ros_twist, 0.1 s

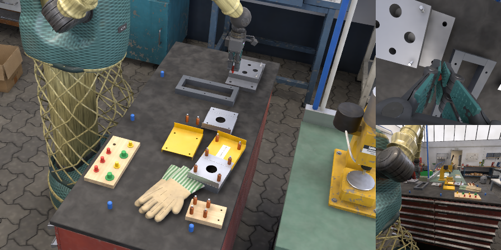R 682 157 109, 1 -1 -100, 22 -98 1, 5. Base. Camera 1364 -1543 1214, -36 69 -62, 86 51 7

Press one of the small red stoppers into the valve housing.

twist: {linear: {x: 0.000, y: 0.000, z: 0.000}, angular: {x: 0.00, y: 0.00, z: 0.00}}
gripper: {position: 0.000}
cmd_vel: {linear: {x: 0.000, y: 0.000}, angular: {z: 0.00}}
